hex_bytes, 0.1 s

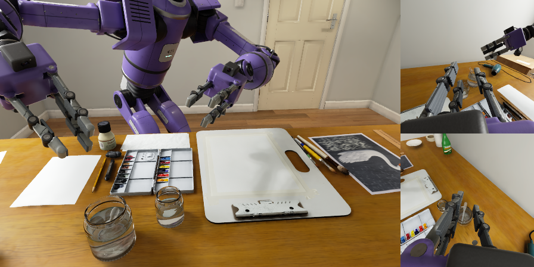R -207 185 335, 65 61 -46, -65 11 -75, 31. L 2 195 503, -45 5 -89, -84 -36 40, 36. Camera 416, 0 47 88, 100 1 0

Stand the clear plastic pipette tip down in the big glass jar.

80B7FD7FF80080080088E800800800800800800B7F
